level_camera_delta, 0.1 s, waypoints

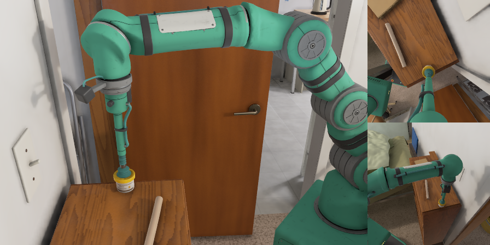R -139 449 623, 0 100 0, -97 0 25, 0. Camera 488, 0 46 89, 100 1 0

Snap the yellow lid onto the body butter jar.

R499511500500500500500
